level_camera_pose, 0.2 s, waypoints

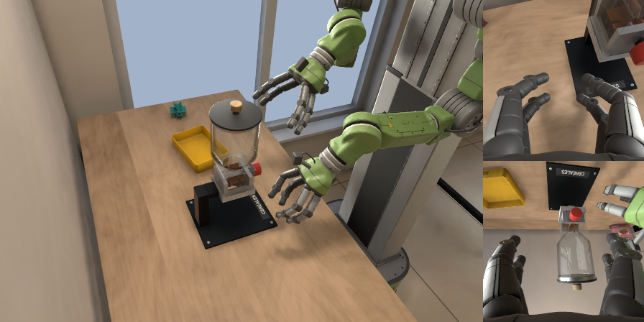R 113 525 777, -62 68 -40, 52 -4 -85, 126, tips 18 -74 147, 18 74 147, -18 74 147, -18 -74 147. L 130 680 603, -62 76 -19, -20 9 98, 50, tips 18 36 147, 18 -30 147, -18 -30 147, -18 30 147. Base. Camera 1559, 3 66 75, 100 -5 0
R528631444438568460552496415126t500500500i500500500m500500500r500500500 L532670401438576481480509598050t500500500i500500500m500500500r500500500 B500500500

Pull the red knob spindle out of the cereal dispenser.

R527627443431555453555498416126 L532673406425564482483507598028t500491498i500517496m500517496r500483496
